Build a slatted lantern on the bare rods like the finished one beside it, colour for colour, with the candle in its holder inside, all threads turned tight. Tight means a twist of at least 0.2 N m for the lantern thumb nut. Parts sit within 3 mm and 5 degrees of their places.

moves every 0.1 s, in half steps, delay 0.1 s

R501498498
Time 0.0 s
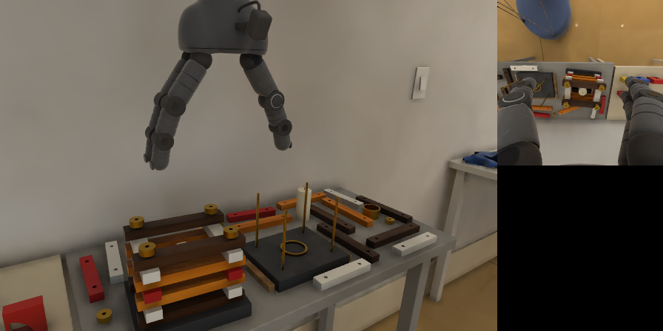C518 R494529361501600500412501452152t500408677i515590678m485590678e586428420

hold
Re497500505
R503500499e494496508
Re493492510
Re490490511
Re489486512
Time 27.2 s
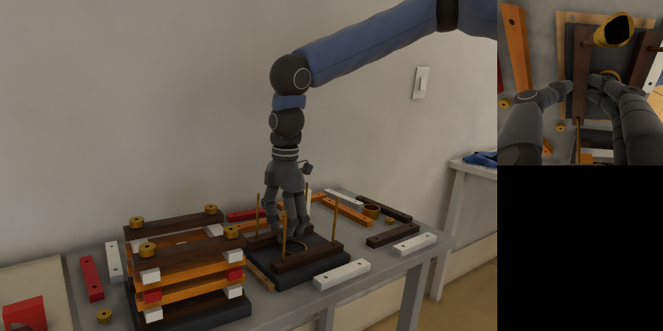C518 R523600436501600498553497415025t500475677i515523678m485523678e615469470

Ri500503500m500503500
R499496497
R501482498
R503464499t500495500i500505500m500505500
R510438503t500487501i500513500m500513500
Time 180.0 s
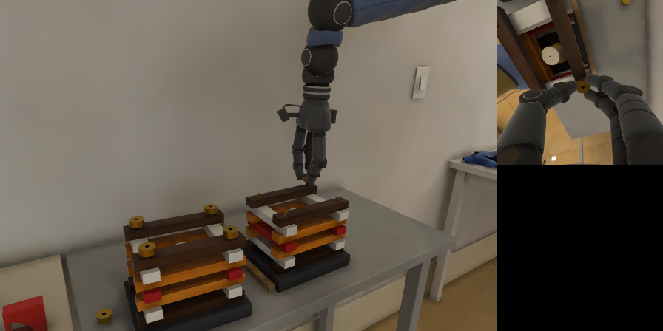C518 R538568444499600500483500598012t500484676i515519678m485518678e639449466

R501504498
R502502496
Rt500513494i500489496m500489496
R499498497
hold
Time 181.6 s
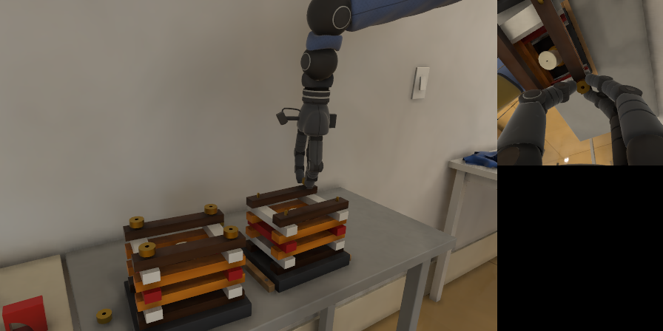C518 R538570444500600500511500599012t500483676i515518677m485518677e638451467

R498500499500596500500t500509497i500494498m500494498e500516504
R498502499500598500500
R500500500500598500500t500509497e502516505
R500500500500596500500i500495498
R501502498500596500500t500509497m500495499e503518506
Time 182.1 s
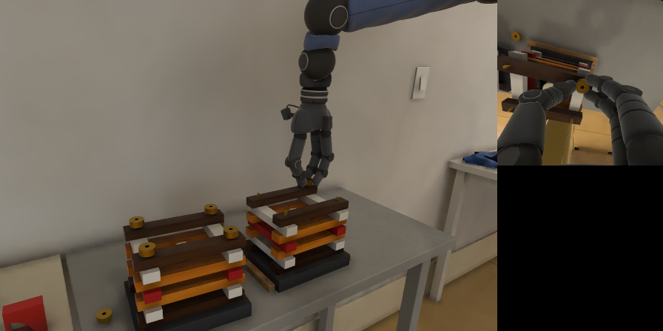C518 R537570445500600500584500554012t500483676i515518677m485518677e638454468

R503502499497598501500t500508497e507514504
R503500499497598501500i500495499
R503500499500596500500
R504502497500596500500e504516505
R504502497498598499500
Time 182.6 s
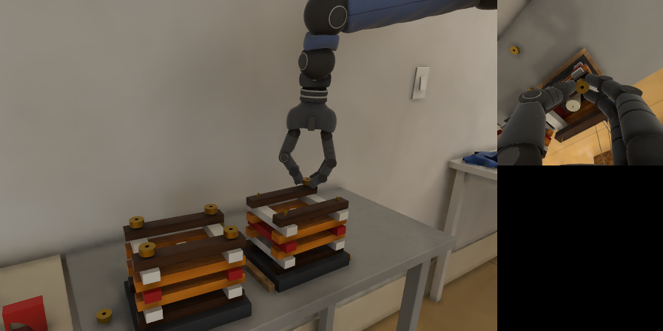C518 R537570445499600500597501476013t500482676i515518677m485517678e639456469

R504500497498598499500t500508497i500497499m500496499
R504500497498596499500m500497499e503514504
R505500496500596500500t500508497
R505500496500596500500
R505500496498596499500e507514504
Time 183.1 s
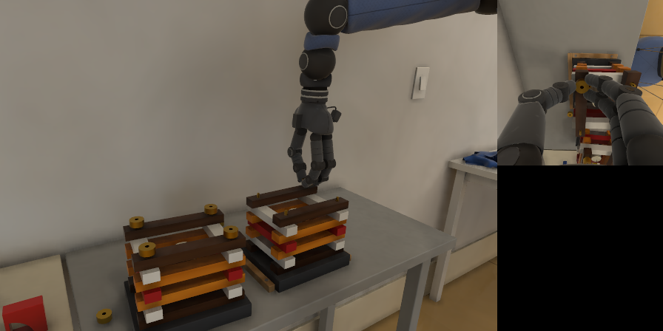C518 R538570446499600500541501409013t500482677i515517677m485517678e640459469

R505500496498596499500
R504500493500594500500e501494498
R504500493500594500500t500510496i500497499m500496498e500480496
R504498493498594499500e501492498
R504498493498596499500e505508503
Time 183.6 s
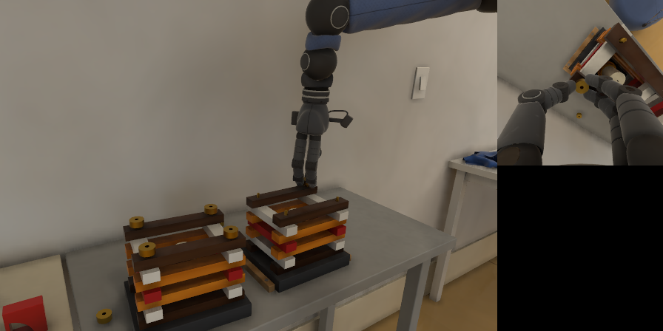C518 R538570446500600501456500410013t500482676i515517677m485517677e640458469

R502498492498596499500i500496499e503514504
R502498492499596502500t500512496m500494498e507516504
R500498491499596502500t500512495i500495498e507514504
R500496491500598500500m500493498e504512505
R498496490498596499500t500511496e498496499
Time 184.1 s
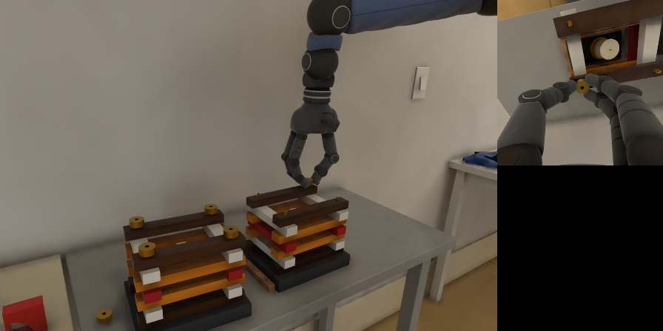C518 R539570445500600500402500478012t500483676i515518677m485518677e641459470

R497496492498594499500m500493498e497484496
R497496492499592502500t500509497i500496499m500494498e499494497
R497496492499594502500t500503499i500498500m500498500
R497496492499596502500t500499500i500501500m500501500e501514503
R497498494500572500500t500498500i500502500m500502500
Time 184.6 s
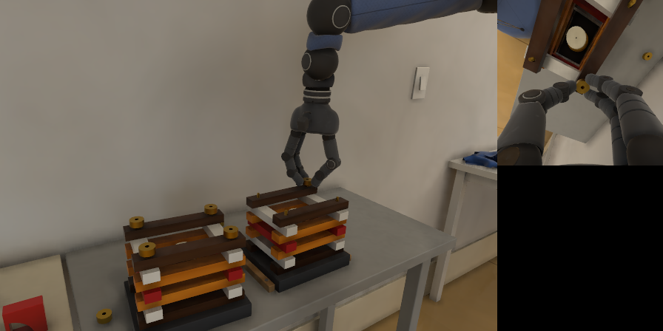C518 R539570445500600500421500562013t500483676i515519678m485519678e640458469

R498496495500532500500t500497500i500503500m500503500
R499496497500508500500t500496500i500504500m500503500
Rt500491500i500508500m500507500
Ri500505500m500507499
Ri500504500m500504500
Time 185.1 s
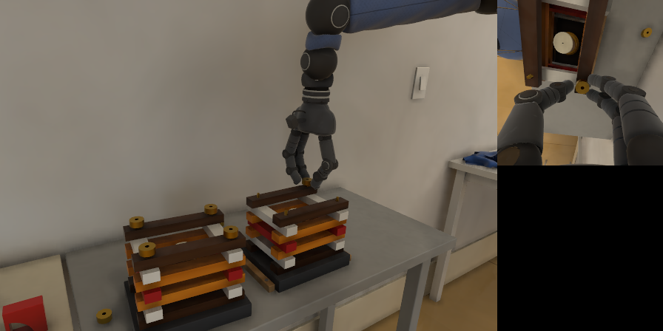C518 R538570444500600500438500578026t500475677i515524678m485524678e640459469

hold
R500496496500490500500e502486496
R502492496500474500500e501464489
R501490498500448500500e500470491
R501492498500422500500e502488496
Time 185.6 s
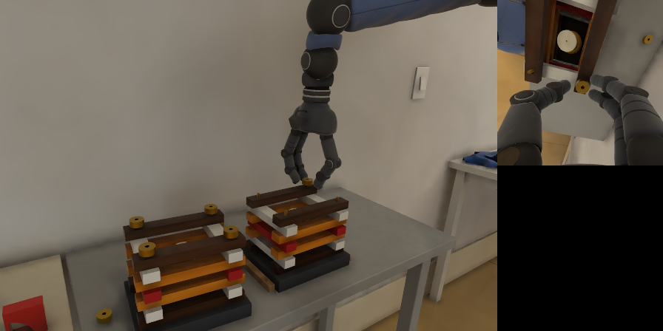C518 R539569444500600500427500569033t500472676i515527678m485527678e639454468

R502496501502410501500e504492497
R502498501502406501500
R501496498501404498500
R500496500501404498500e499490497
R498496499502404501500
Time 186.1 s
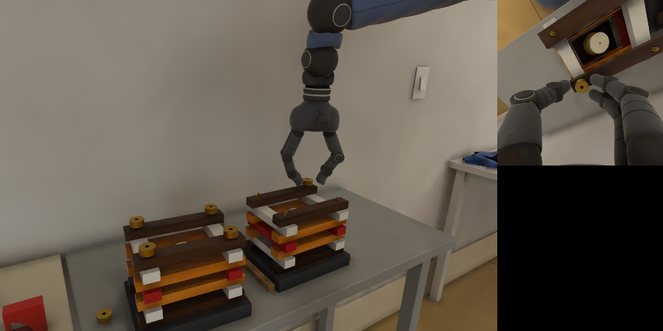C518 R539569445500600500401500490033t500472676i515527678m485527678e639451467

R498496499502404501500e502492496
R500498500501404498500
R498498499501406498500e495490497
R496498498500410500500
R499496497502412501500e501510503
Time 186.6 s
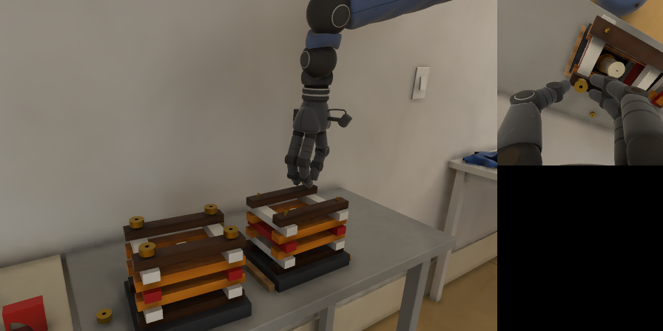C518 R538569445500600500453500412033t500472676i515527678m485527678e638447466

R499496497502408501500
R499496497502406501500e499494497
R497498496501406498500
R496496495501404498500
R497498496502404501500e499494497
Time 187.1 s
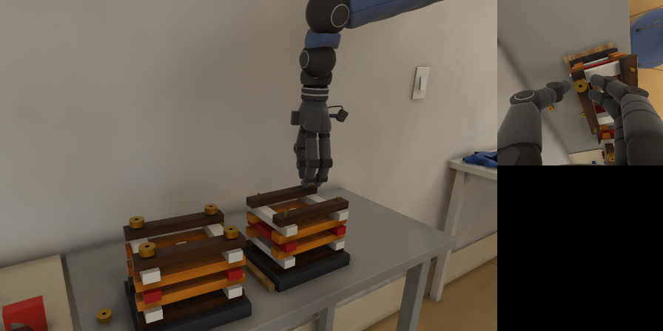C518 R538569445500600500530500405033t500472676i515527678m485527678e638446465

R499498497502404501500
R500496496500404500500e497490496
R498496495500406500500
R498496495502406501500e494490495
R498498495502404501500
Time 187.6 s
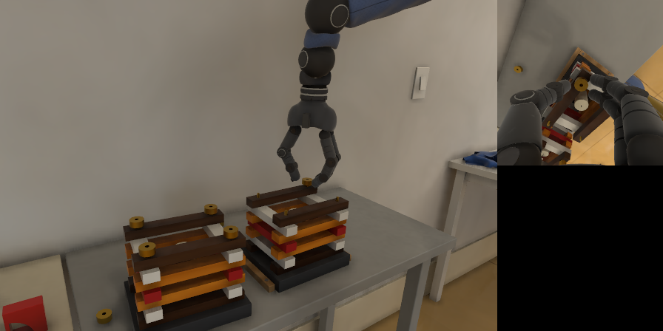C518 R537569445500600500593500464033t500472676i515527678m485527678e636443464

R500496496502404501500e497488494
R503498495500404500500
R501496494500404500500
R503496495503406499500e498486495
R502498496503406499500
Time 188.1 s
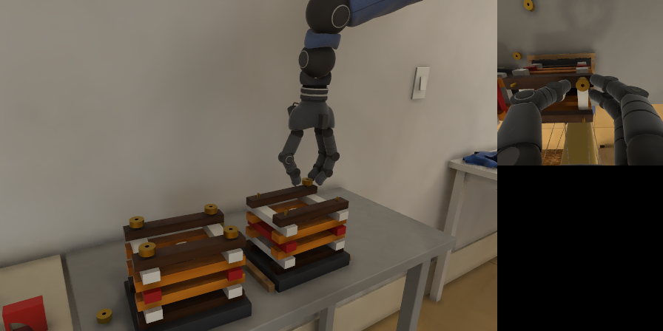C518 R538569444500600500581500559033t500472676i515527678m485527678e635438462

R501496494500404500500t500502500i500498500m500497500e497486494
R502496496500404500500t500510500i500490500m500489500
R504496497502404501500t500506499i500496500m500496499
R502500496500416500500t500502500m500497500
R502502496500440500500t500502500i500499500m500498500e500510504
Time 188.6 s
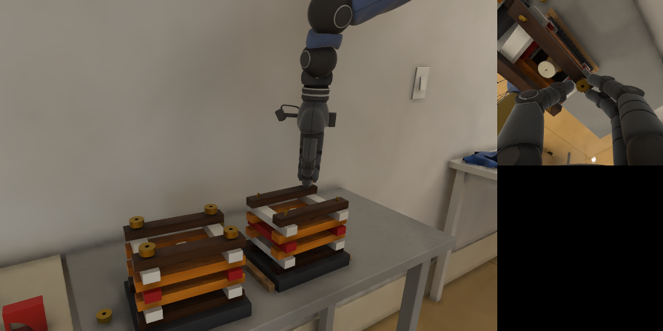C518 R538569444500600500513500599020t500478676i515522678m485521678e635434461

R501500498500466500500t500513496i500490497m500489497
Rt500524490i500481493m500480493
R500498496500520500500t500527486i500478491m500477490
R498498495500560500500t500519491i500485494m500483493
R497498496500586500500t500514494i500488496m500486495e501518507
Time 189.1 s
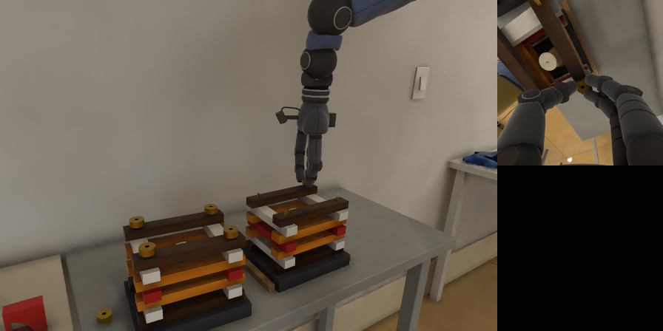C518 R538569444500600500504500600011t500484674i515517677m485518677e635435461

R497496496500596500500t500510496i500490497m500488496
R499496497500598500500t500513495i500488496m500486495
R499498497500598500500t500515493i500486495m500485494e503520508
R499498497500598500500t500515494i500487496
R499498497500600500500t500514494i500488496m500486495e504518509
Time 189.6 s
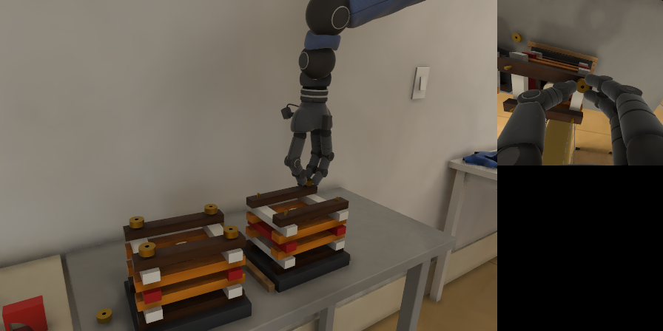C518 R537569445500600500586500552011t500484675i515517677m485517677e635440463

R501498498497600501500m500487495
R502498496498598499500e509518509
R502498496500598500500t500513495i500489496m500488496
R502498496500598500500t500513495i500491496m500489496e503518506
R502498496498600499500
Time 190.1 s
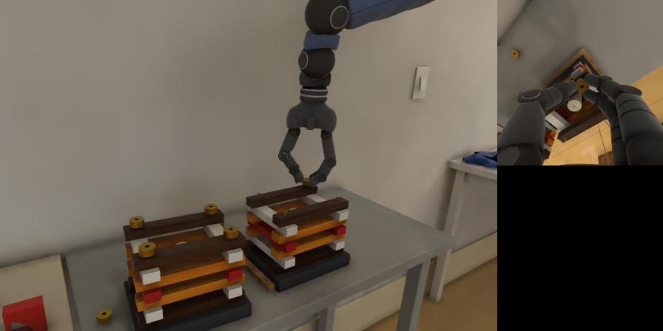C518 R537569445500600500593501462011t500483675i515517677m485517677e637444465

R502498496498600499500t500512495i500492497m500490496e505516507
R503498495500598500500m500491497
R503498495500598500500
R503498495497596501500e508520506
R503498495497596501500i500493498m500492497
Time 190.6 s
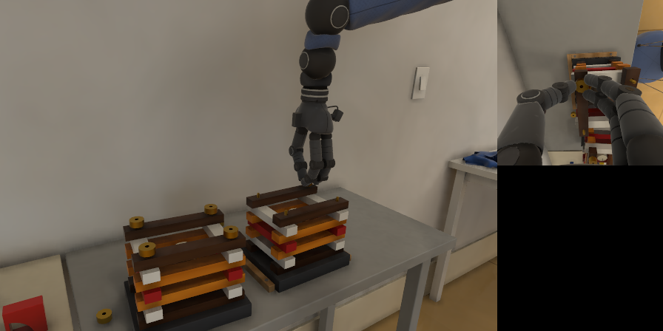C518 R538569446499600500526500403012t500482676i515516677m485516677e638448466

R503498495498594499500e503516506
R503498495498594499500
R501498494500594500500e506514505
R502498492500594500500
R502498492498594499500t500512496i500494498m500492497e506514505
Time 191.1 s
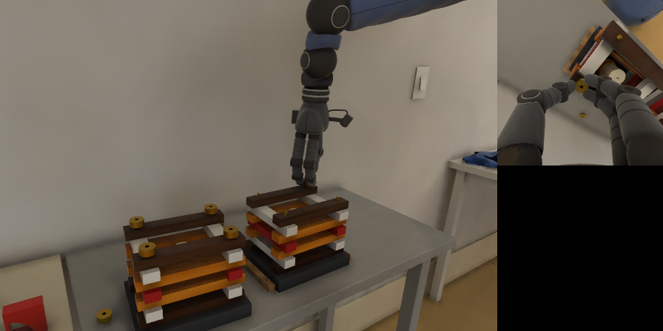C518 R538569446500600501449501414012t500482676i515516677m485516677e639451467

R501498494497594501500e506516505
R502498492499594502500t500511496
R502498492499594502500i500495498m500493497e504520505
R500498491497596501500t500510496e501516503
R500498491498594499500i500495498e504512505
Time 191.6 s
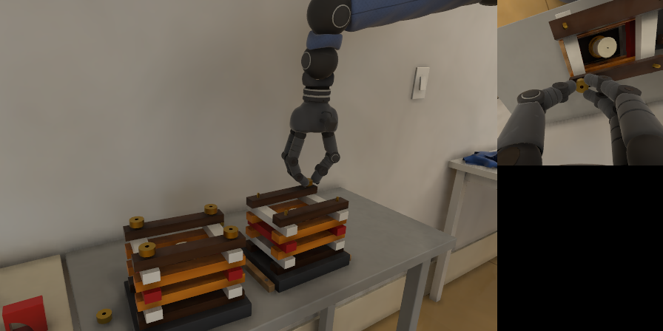C518 R539569445500600500401500485012t500482676i515516677m485517678e640454468

R499498493500594500500e502518505
R499498493500594500500t500506498i500496499m500495498e506514505
R499498493499594502500t500501500i500499500m500499500
R497498492499590502500t500498500i500501500m500501500
R498498495500558500500t500497500i500502500m500502500e501510503
